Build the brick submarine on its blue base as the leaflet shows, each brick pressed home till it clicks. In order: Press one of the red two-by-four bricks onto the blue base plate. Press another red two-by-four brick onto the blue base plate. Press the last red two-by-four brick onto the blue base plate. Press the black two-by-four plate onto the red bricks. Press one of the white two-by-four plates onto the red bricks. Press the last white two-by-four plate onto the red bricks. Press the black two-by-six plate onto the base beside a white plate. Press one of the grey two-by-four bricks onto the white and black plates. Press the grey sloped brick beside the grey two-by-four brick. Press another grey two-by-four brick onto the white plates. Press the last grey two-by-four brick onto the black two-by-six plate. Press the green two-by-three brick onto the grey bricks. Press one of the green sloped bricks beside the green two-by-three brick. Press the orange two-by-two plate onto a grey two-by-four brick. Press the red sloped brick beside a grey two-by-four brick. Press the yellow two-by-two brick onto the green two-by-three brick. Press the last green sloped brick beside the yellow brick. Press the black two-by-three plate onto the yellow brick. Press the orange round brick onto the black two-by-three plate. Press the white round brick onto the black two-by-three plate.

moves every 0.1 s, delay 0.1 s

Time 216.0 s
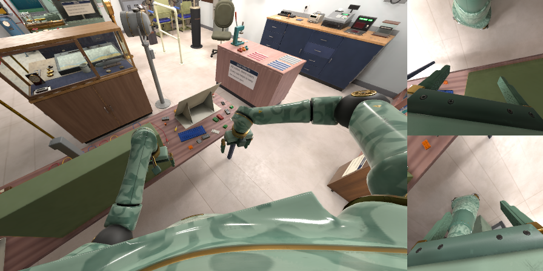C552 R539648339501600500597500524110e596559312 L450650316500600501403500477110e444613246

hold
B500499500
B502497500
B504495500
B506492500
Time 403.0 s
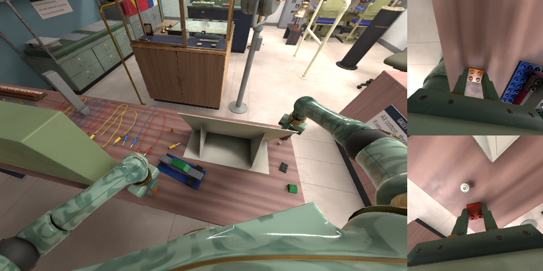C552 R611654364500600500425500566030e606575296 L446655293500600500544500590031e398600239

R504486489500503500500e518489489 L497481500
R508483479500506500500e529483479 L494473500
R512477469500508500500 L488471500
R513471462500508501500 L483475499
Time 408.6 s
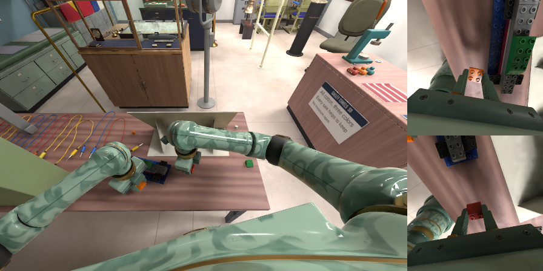C552 R487632306500600500524500597030e557591304 L438640293500600500544500590031e389593239

hold
hold
hold
hold
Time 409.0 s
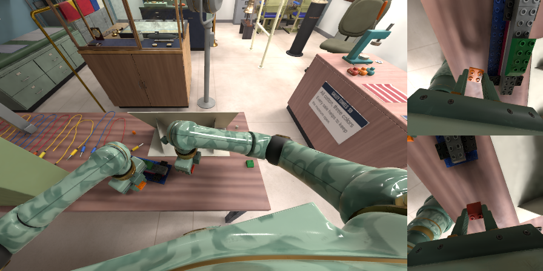C552 R487632306500600500524500597030e557591304 L438640293500600500544500590031e389593239

hold
L493497503500498500500
L486494507500496500500
L481490514500495500500
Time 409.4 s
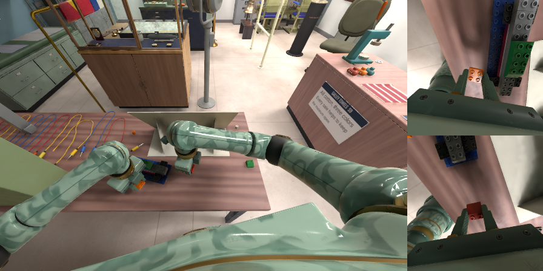C552 R487632306500600500524500597030e558591304 L436639294500600500542500591031e389592239

R498500500 L478487521500495500500
R491501501 L476487527500494500500
R481502503 L475489531500494500500
R470502504 L476495534501495500500
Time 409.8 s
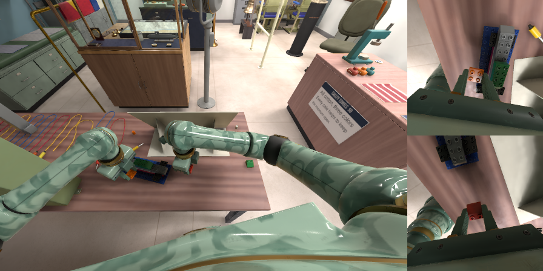C552 R483632307500600500524500597030e553591303 L425634306501600500534500594031e386587244

R462501505 L478501534501495501500e510501516
R456501506 L484508529501495501500
R454503506 L491512522501495500500
R460507505 L495511514501496500500
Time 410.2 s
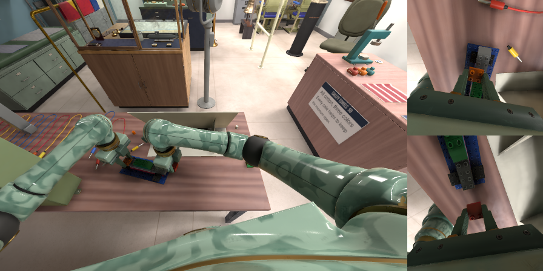C552 R465634309501600499524501597030e535588301 L417637318501600500527500596031e391588250

R469510504 L497508508
R482510503 L500506503501499501500
R491509501 L501505500
R497507500
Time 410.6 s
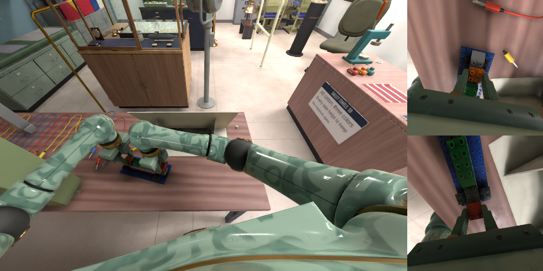C552 R456638310501600500524500597030e527587297 L417640320500600501525499597031e393588251

R499505500
hold
hold
hold
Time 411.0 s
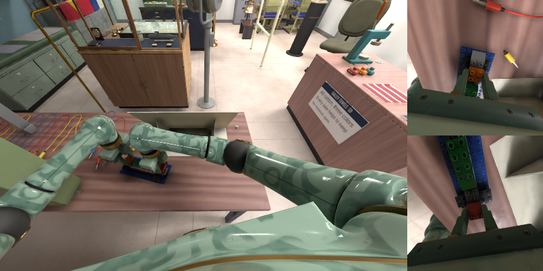C552 R455640310500600500524500597030e526587296 L417640320500600501525499597031e393589251

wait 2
L500501500499499500500
L501503499
L501504499
L500504499
L500504500
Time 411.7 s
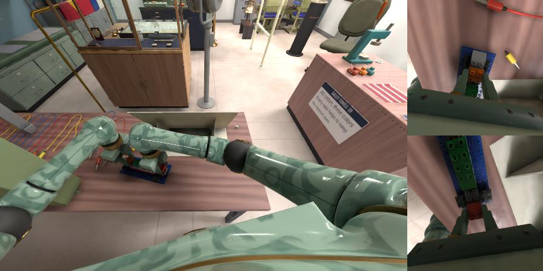C552 R455640310500600500524500597030e526587296 L417641320500600500524500597031e393589251

L500506500
L500508499
L500508499
L500508499
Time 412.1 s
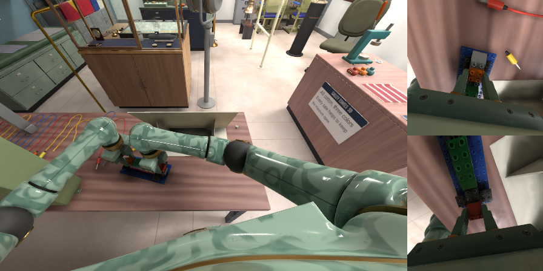C552 R455640311500600500524500597030e526587297 L417642321500600500524500597031e394590252

hold
L500505499
L500502499
L500502499500500500500
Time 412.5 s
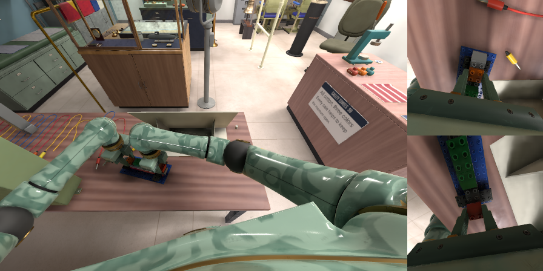C552 R455640311500600500524500597030e526587297 L417642321500600500524500597031e394590252

hold
hold
hold
L500500500
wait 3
L500500500500500500514
hold
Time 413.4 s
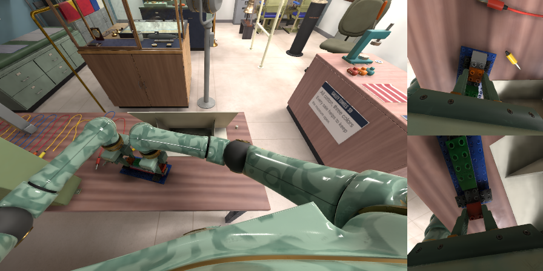C552 R455640311500600500524500597030e526587296 L417642320500600500524500597042e394590251

hold
hold
L500497499
R501500499 L500492499
L500487500500497500500
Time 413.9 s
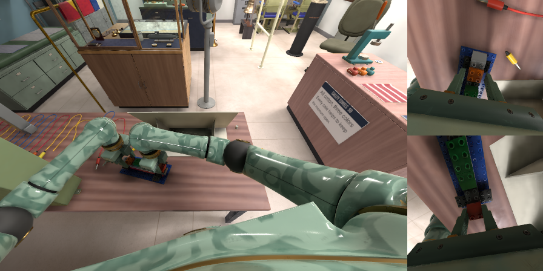C552 R455640310500600500524500597030e526587296 L417642320500600500524500597045e393589251

R501499499 L499485500500491500500
R501499499 L497485500500486500500
L493484501500484500500
L490483503500483500500
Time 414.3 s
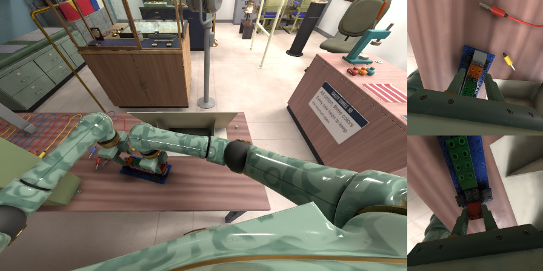C552 R456639310500600500524500597030e526588296 L416635320500600500509500600045e390586252

L487485504500483500500
L485487504500484500500
L483490504499484500500
L481492505500484500500
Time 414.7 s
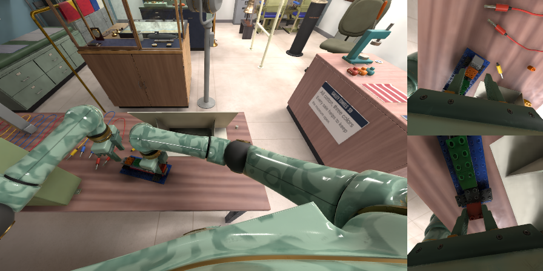C552 R456639310500600500524500597030e526588296 L410630322500600500487500599045e388582253

L481494505500483500500
L482497504500483500500
L485500503500484501500
L489502503500486501500
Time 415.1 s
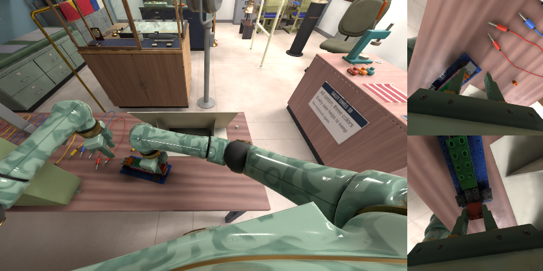C552 R456639310500600500524500597030e527588296 L402627324501600500462500592045e386579253

L493503502500488500500
L497502501500492500500
hold
hold
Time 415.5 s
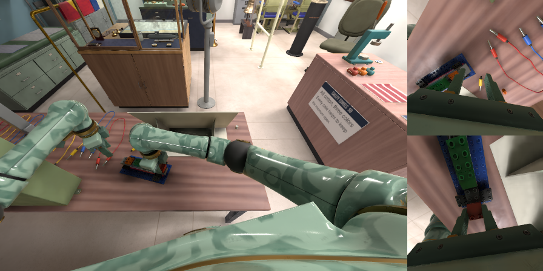C552 R456639310500600500524500597030e527588296 L399629325500600500446500584045e386579254

hold
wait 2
L501499499
hold
hold
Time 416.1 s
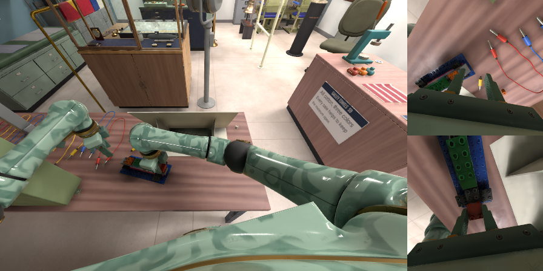C552 R456639310500600500524500597030e527588296 L399628325500600500446500584045e386579253

R500502500
R500504501
R500504500
R500504499
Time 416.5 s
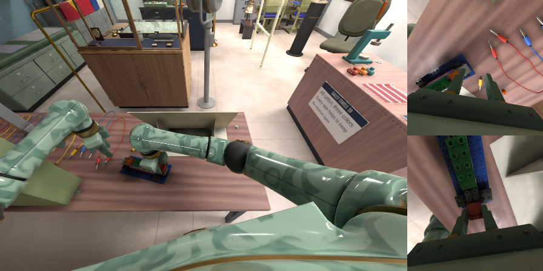C552 R456641311500600500524500597030e526588296 L399628325500600500446500584045e386579253

R500505499501500500500
R500506500
R500508500
R500508500
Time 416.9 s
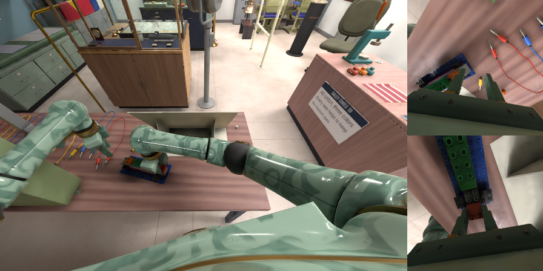C552 R455642311500600501524499597030e526588296 L399628325500600500446500584045e386579254

R501509500
R501508500
R501506500
R501503500
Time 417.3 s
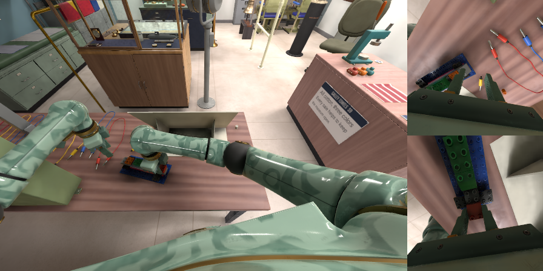C552 R455642311500600501524499597030e526588296 L399629325500600500446500584045e386579254

R500502500
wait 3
R500500500
hold
hold
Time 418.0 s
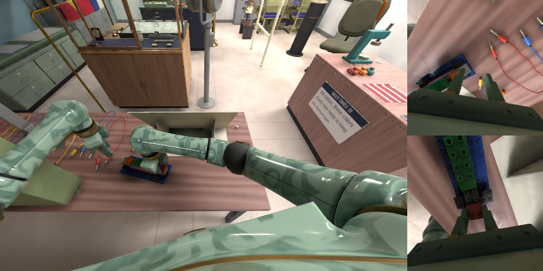C552 R456642310500600501524499597030e526588296 L399628325500600500446500584045e386579254

hold
R500500500500500500514
hold
hold
hold
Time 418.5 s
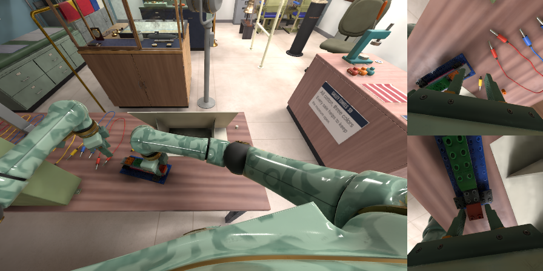C552 R455642311500600501524499597044e526588296 L399628325500600500446500584045e386579253

R500499499 L500500500
R501492499 L498504503
R501483499 L494509509
R503471500 L489514516
R506461499499500500505 L486518521
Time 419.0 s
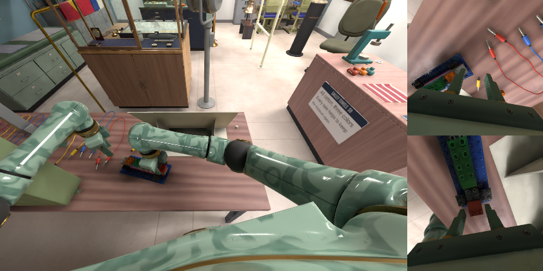C552 R456635310500600501524499597044e527586298 L396632329500600499446501584045e389580257

R512454497 L487520519
R519451495 L491521514
R526452494 L495517509
R531455493 L497511504501499501500
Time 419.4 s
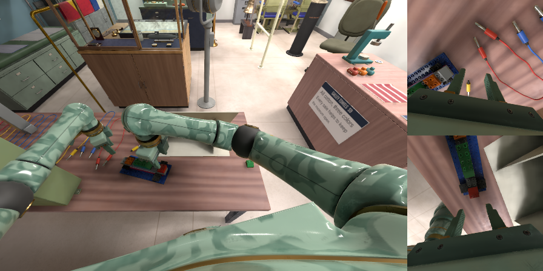C552 R462617309499600501524500597049e531581304 L392640335501600499446501584045e394580262

R536460491 L499506501
R541465490
R546470489e539473518
R549476488e540478512
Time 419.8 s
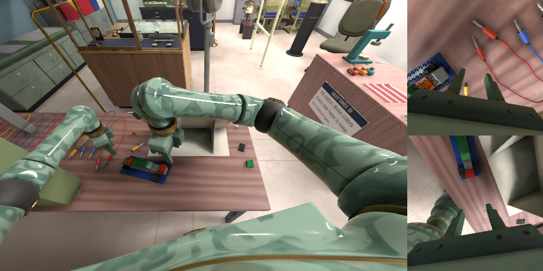C552 R478601306499600501524499597049e545567316 L392643336500600500445500584045e396581264

R544484489e538484507 L500499500
R537492491e533490503
R526499493e524497501
R516503496e515501499
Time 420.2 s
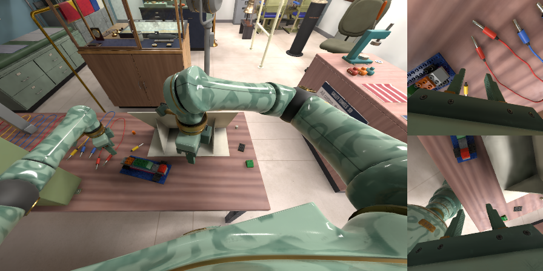C552 R496595301499600500524500597049e563560319 L391643336500600500445500584045e396581264

R508503498
hold
hold
R500500500
hold
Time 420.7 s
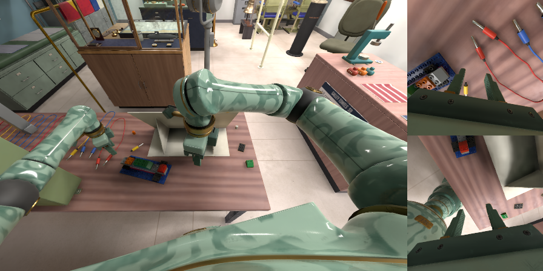C552 R498596301500600500524500597049e565561319 L391643336500600500445500584045e396581264

B502502497
B506505490
B511509481
B515513473
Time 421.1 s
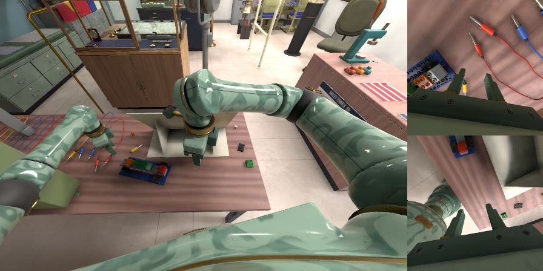C552 R498596301500600500524500597049e565561320 L391643336500600500445500584045e396581264

B519516468
B522518463
B524519460
B524520458
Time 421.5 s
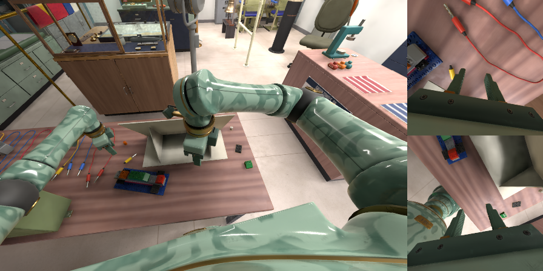C552 R498596301500600500524500597049e565561319 L391643336500600500445500584045e397581261

B524520459
B522519462
B520516467
B516513472
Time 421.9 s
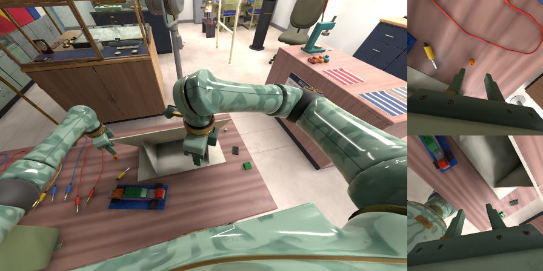C552 R498596301500600500524500597049e566561319 L392643336500600500445500584045e397581264

B512510479
B507506488
B502503494
B499506489
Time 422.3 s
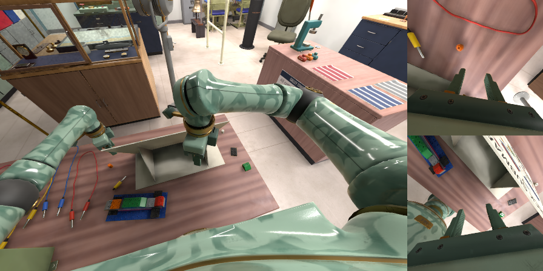C552 R498596301500600500524500597049e566561319 L392643336500600500445500584045e396581263

B498513474
B497521458
B496527446
B495532437
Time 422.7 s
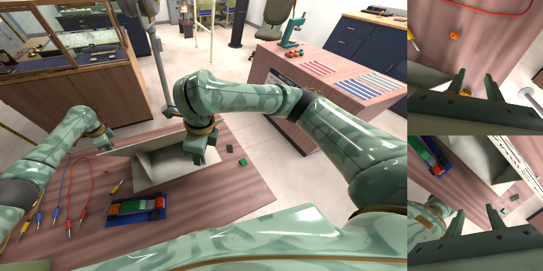C552 R498596301500600500524500597049e565561319 L391643336500600500445500584045e396581263

B495534432
B496535431
B496533435
R500500500 B496529443
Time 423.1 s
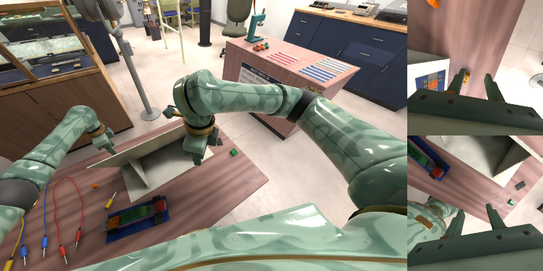C552 R498596301500600500524500597049e564561322 L391643336500600500445500584045e397581262

B497522455
B498514470
B499507486
hold
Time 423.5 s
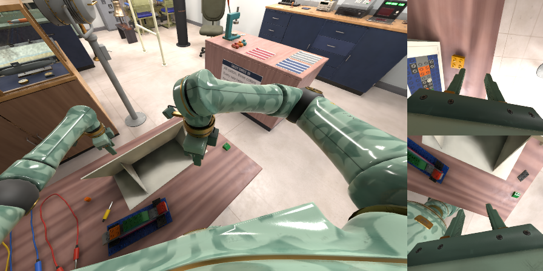C552 R498596301500600500524500597049e565561320 L392643336500600500445500584045e396581263

hold
hold
hold
L504501491
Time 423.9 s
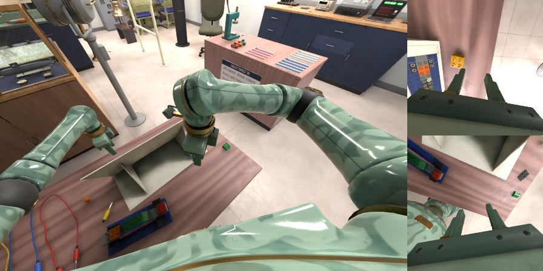C552 R498596301500600500524500597049e565561319 L391643336500600500445500584045e396581264

L508503482
L510504476
L511505475
L508507481
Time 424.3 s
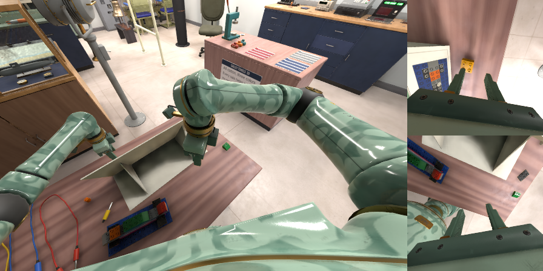C552 R498596301500600500524500597049e565561319 L395644328500600500445499584045e392584257

L505507490
L502506497
L501505499
hold
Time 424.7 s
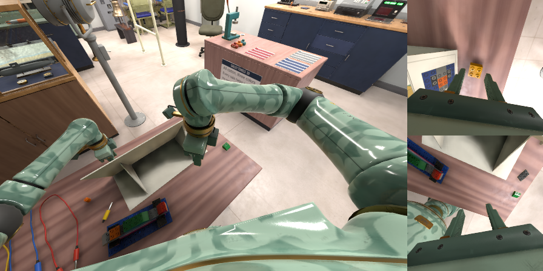C552 R498596301500600500524500597049e565561319 L397647324500600500445500584045e391586252

hold
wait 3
L500505500
L500510500
L500511500
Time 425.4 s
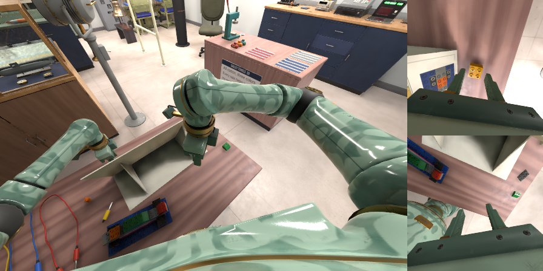C552 R498596301500600500524500597049e565561319 L397649324500600500445500584045e391586252

L500510500
L501508500
L501505500
L500503499
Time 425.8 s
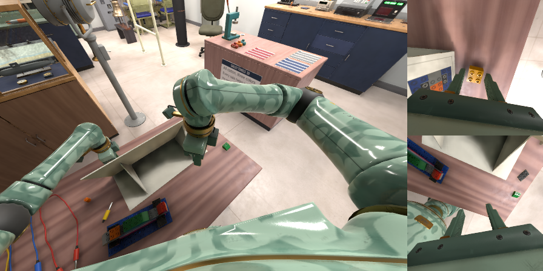C552 R498596301500600500524500597049e565561319 L397653325500600500445500584045e393588253

hold
hold
L500499500500500500460
L500499500500500500460
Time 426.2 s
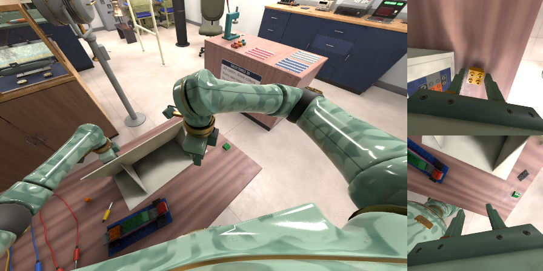C552 R498596301500600500524500597049e565561319 L397654324500600500445500584045e393588253

L501499500500500500460
L501499500500500500490
L500499500500500500490
L500500500500500500490
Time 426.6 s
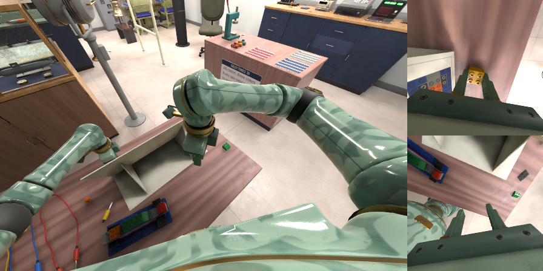C552 R498596301500600500524500597049e565561319 L397654325500600500445500584030e393588253

hold
L500499499
hold
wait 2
R507504502500507500500 L500495500
